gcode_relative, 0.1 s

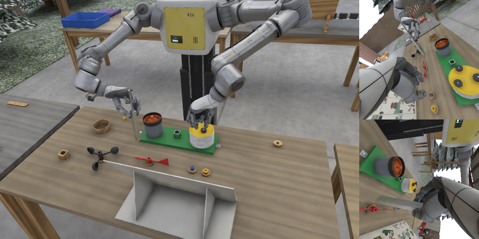R 634 -74 235, 39 67 -64, -86 50 0, 15, tips 16 32 134, 26 64 136, 7 64 136, -11 47 60. L 625 220 222, 0 1 -100, -26 97 1, 21, tips 15 -32 134, 26 -69 136, 7 -69 136, -11 -44 71. Base. Camera 1404 446 847, -75 -30 -59, -33 94 -7

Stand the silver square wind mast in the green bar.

T1 G91 G1 X-17.2 Y16.0 Z0.9 A-0.1 B0.0 C3.3 S0.4
T2 G91 G1 X0.0 Y0.0 Z0.0 A0.0 B0.0 C0.0 S21.0
